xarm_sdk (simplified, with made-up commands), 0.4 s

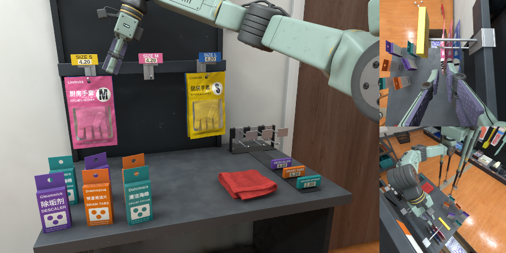R 851 280 1031, 8 42 -91, 98 -19 0, 14. Base. Camera 48 404 1056, 88 -41 -26, -43 -90 -2
arm.set_servo_cartesian([851.2, 279.6, 1030.9, 180.0, -25.1, 79.2])
arm.set_gripper_position(99)
base.move(0.0, 0.0, 0.0)

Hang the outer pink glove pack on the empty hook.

arm.set_servo_cartesian([854.1, 291.9, 1004.1, 180.3, -25.0, 79.0])
base.move(-0.2, 0.0, 0.0)
